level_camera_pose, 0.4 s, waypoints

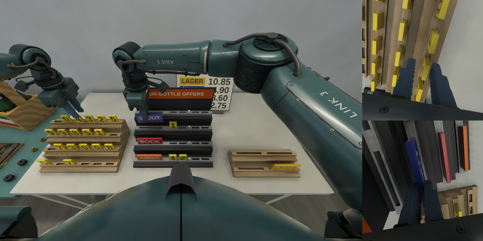R -134 346 340, -1 100 -1, 1 -1 -100, 7. L -408 355 365, 1 100 0, 0 0 100, 22. Base. Head 0 48. Camera 531, 0 74 67, 100 0 0
R466586335499600499501499400007 L398589341501600500500500600022 B500500500 E500500

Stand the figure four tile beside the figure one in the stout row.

R465595336500600501500501400001 L391591344500600500500500600022
